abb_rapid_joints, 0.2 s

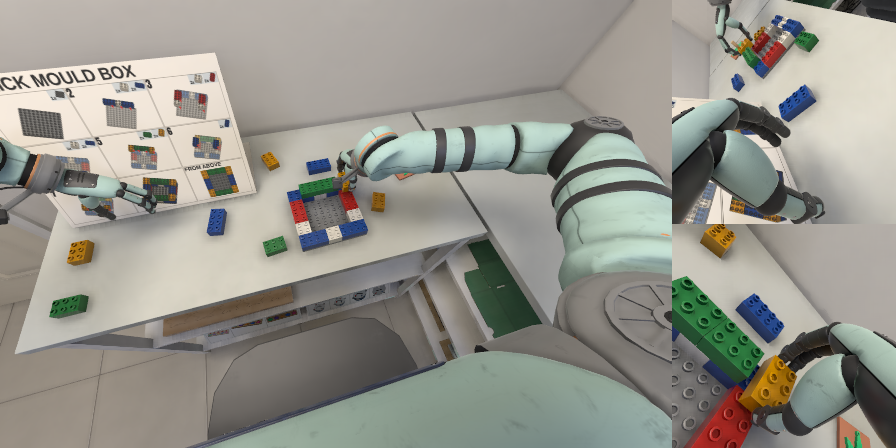R joints 67 61 -72 117 60 -82 103, 506 -169 52, 0 0 -100, 100 4 0, 42, tips 13 13 105, 20 67 105, 6 67 105. L joints 60 73 -56 85 144 -79 -51, 503 300 86, 0 0 -100, -4 100 0, 62, tips 13 -2 104, 20 -77 105, 6 -77 105. Torso joints 223. Base. Head -15 53. Camera 140 -19 529, 46 -16 -87, -26 -96 4
T_ROB_R: MoveAbsJ [67.3,61.1,-72.4,117.3,60.1,-81.6,102.6], vmax, fine, tool0;
T_ROB_R: g_MoveTo 41.5;
T_ROB_R: Set_thumb [12.7,13.2,104.5];
T_ROB_R: Set_index [20.4,67.2,105.3];
T_ROB_R: Set_middle [5.5,67.5,105.1];
T_ROB_L: MoveAbsJ [59.6,73.5,-56.5,85.4,143.6,-79.2,-51.3], vmax, fine, tool0;
T_ROB_L: g_MoveTo 62.2;
T_ROB_L: Set_thumb [12.7,-2.0,104.3];
T_ROB_L: Set_index [19.8,-76.7,105.2];
T_ROB_L: Set_middle [5.5,-76.8,105.1];
Set_torso [223.2];
Set_base [0.0,0.0,0.0];
Set_head [-15.5,52.6];

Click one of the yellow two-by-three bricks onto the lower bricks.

T_ROB_R: MoveAbsJ [67.8,60.9,-73.0,117.4,60.1,-81.7,103.2], vmax, fine, tool0;
T_ROB_R: g_MoveTo 26.5;
T_ROB_R: Set_thumb [15.6,44.4,95.2];
T_ROB_R: Set_index [18.8,50.4,102.2];
T_ROB_R: Set_middle [5.3,51.5,101.0];
T_ROB_L: Set_thumb [12.4,-2.1,104.1];
T_ROB_L: Set_index [19.8,-76.9,105.2];
T_ROB_L: Set_middle [5.5,-77.1,104.8];
Set_base [0.0,-0.1,0.0];
